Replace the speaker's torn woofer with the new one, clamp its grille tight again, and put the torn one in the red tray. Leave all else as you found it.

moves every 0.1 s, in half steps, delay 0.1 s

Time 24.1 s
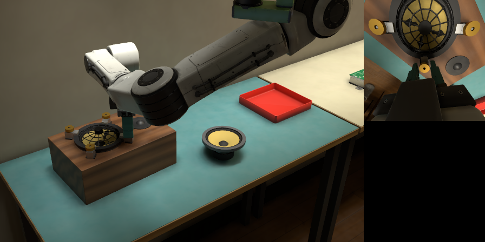C531 R460673526500600500512500599032e487600449

R501500498500616500500
R500500500500616500500e488470503
R500500500500616500500
R500500500500616500500
R502498501500614500500e492478504
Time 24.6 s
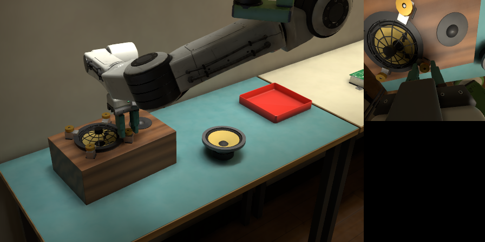C531 R460674525500600500593500537032e484593449

R500498500500614500500
R500498500500616500500
R501500498500616500500e492480504
R500500500500616500500
R500500500500616500500e492480507
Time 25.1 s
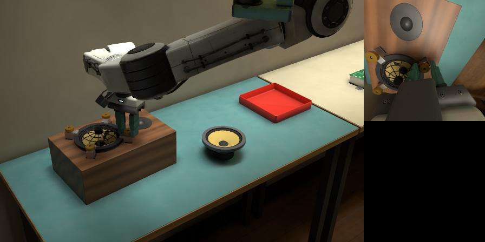C531 R460674525500600500578500438032e482588451

R500498500502616501500
R501498498500616500500
R500500500500616500500e495482504
R499500502500616500500
R500498500500608500484
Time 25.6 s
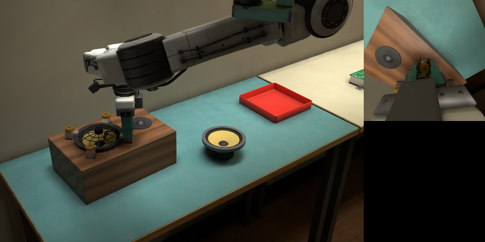C531 R460674525500600500483500401032e481583452

R502498501500572500500
R500500500500532500500
R500500500
R500500500500494500500e499496502
R500498500500454500500e500500500
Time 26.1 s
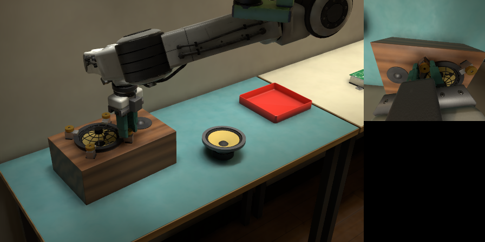C531 R460674526500600500443500418024e480583452

R500498500500410500500
R500498500500388500500e505512494
R500498500500384500500
R500498500500384500490e505512494
R500498500500384500500
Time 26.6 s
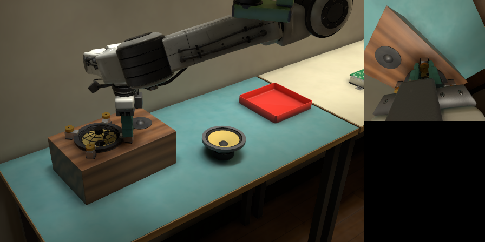C531 R460674526500600500525500403023e482586451

R500498500500384500500e504514498
R502498501500384500500
R502498501500384500500
R502498501500386500500e506516495
R500498500500386500500
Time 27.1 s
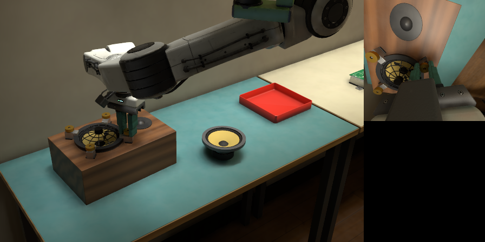C531 R460674526500600500597500474023e483591450

R500498500500384500500e507518498
R500498500500384500500
R500498500500384500500e508520496
R500498500500384500500
R500498500500384500500
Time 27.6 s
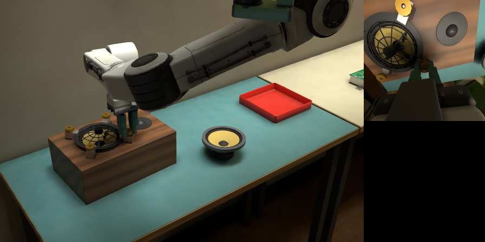C531 R460674526500600500570500572023e485597449

R500498500500384500500e511526498
R500498500500384500500
R500498500500384500500e513528499
R500498500501384498500e513526499
R500498500501384498500
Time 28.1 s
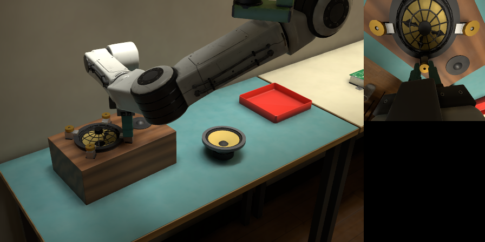C531 R460674526500600500471500596023e489604449

R500498500500384500500
R500498500500384500500e516532502
R500498500500386500500
R500498500500386500500e516532505
R500498500500392500510
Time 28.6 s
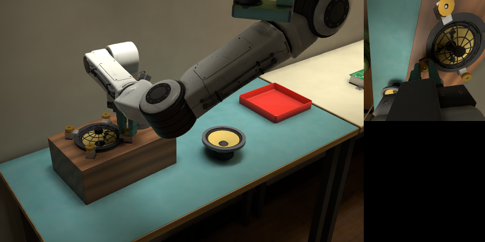C531 R460673526500600500402500522023e493613450

R501498498500426500509
R501498498500466500500
hold
hold
R502500501
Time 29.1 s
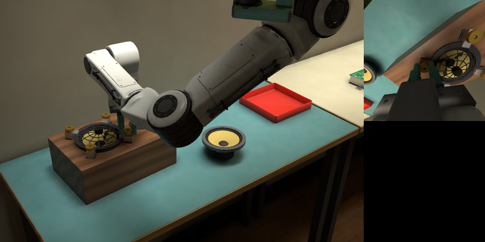C531 R460673525500600500403500476032e495617450

hold
hold
hold
R500500500500548500500e489480495
R500500500500596500500
R500498500500616500500e479460492
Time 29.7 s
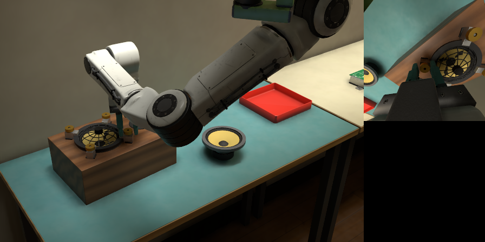C531 R460673525500600500400500500032e493613450

R502498501500616500500
R500498500500616500500e482462494
R500500500500618500500
R500500500500618500500e484466498
R502500501501618498500
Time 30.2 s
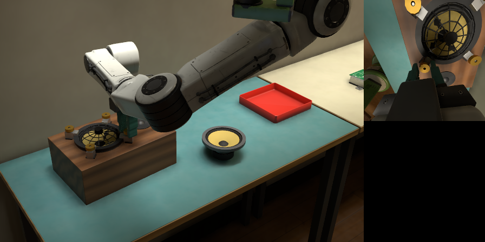C531 R460674526500600500453500588032e489604449

R500498500500618500500e486468499
R501498498500618500500
R501498498500618500500e486468502
R500498500500616500500
R500500500500616500500
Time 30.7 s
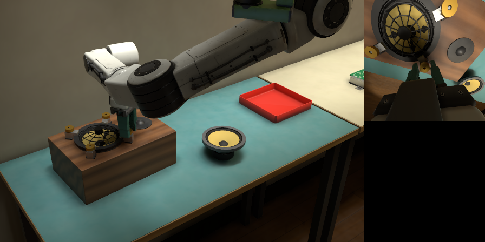C531 R460673525500600500556500583032e485596449

R502500501500618500500e489474505
R500498500500618500500
R500498500500618500500
R500500500500618500500e492478504
R500500500500610500484
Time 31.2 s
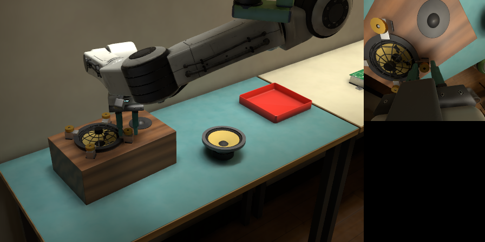C531 R460673526500600500600500490032e483590450

R500498500500572500500
R503500500500532500500
R500500500500510500500
R500500500500494500500
R500500500500452500500e502504497
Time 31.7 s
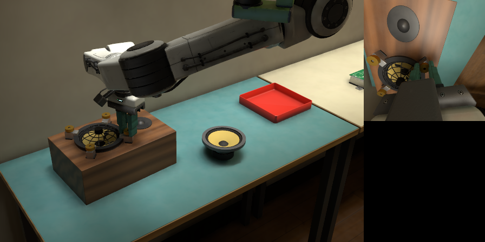C531 R460673526500600500585500448023e482589450

R500498500500408500500
R501498498500386500490
R501500498500380500500e508520496
R501500498500380500500
R502500501500380500500e508520496
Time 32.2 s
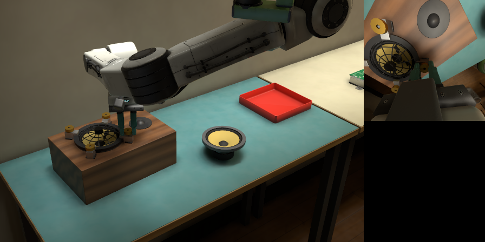C531 R460673526500600500594500533023e484593449

R503498500500380500500
R503498500500382500500
R501500498500382500500e511526498
R503500500501380498500
R503500500501380498500e513528499
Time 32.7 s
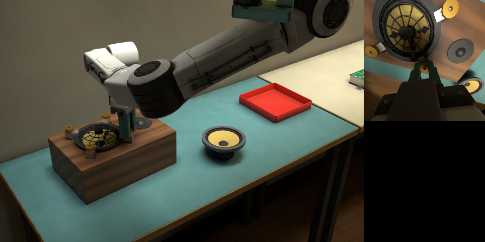C531 R460673526500600500514500599023e487601448

R503500500500382500500
R503500500500382500500
R502500501501380498500e516534502
R502500501501380498500
R502498501500388500500
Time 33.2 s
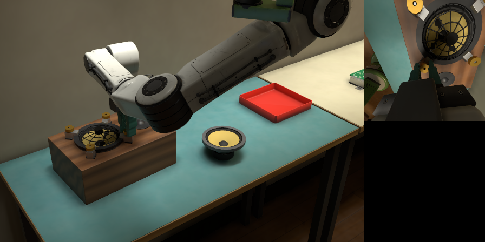C531 R460673525500600500418500558023e491609449

R503496500500426500500e512520501
R500494500500466500500
hold
hold
hold
